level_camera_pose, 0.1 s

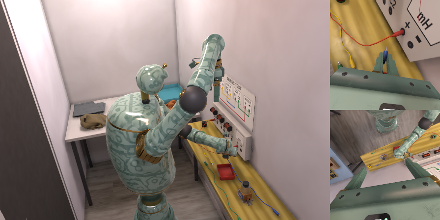R 168 485 1055, -1 100 0, -8 0 100, 110. L 301 1002 1292, 26 75 61, 92 0 -39, 11. Base. Camera 1072, -4 46 89, 100 8 0
R542621514499600500492500600110 L575751573526575561592500461011 B500500500

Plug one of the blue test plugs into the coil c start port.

R542621514500600500492500600110 L571746576535574558585501448000
